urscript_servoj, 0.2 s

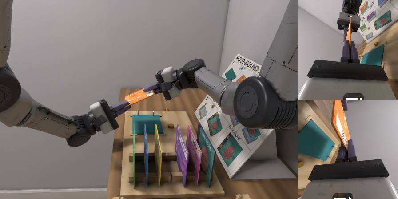R joints 1 -7 -9 87 54 -65 12, 450 19 162, 29 85 -44, 13 42 90, 5. L joints 10 23 -51 58 -9 71 136, 385 99 133, 31 -88 37, -13 -42 -90, 2. Torso joints 664. Base. Camera -344 84 452, 92 -8 -38, -7 -100 3
servoj([0.0246, -0.1209, -0.1587, 1.5197, 0.9511, -1.1305, 0.2086]) # right
rq_move(242) # right
servoj([0.1815, 0.4048, -0.8910, 1.0179, -0.1505, 1.2418, 2.3772]) # left
rq_move(251) # left
set_torso([0.664])
set_base([0.000, 0.000, 0.0000])

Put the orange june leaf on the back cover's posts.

servoj([0.0246, -0.1207, -0.1591, 1.5200, 0.9513, -1.1306, 0.2077]) # right
rq_move(209) # right
rq_move(254) # left
